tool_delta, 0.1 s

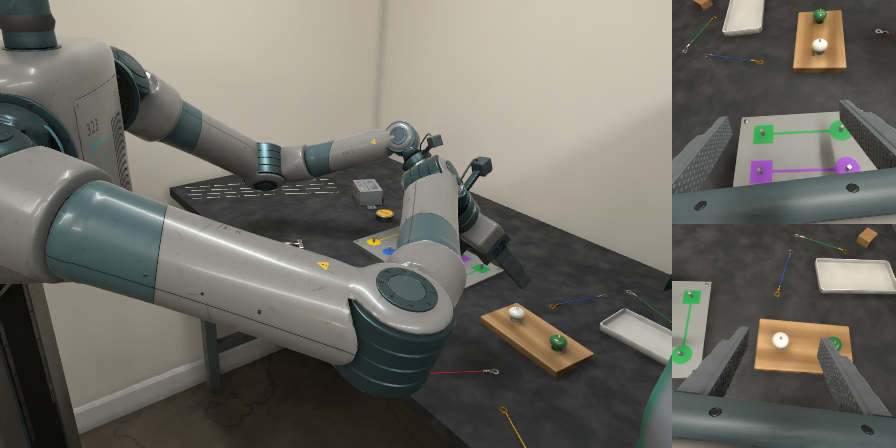R 310 473 819, 62 72 31, 45 0 -89, 80. L 293 517 1037, 51 64 -57, -75 1 -66, 124. Base. Camera 617, 1 43 90, 100 -3 0

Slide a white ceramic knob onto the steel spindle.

done
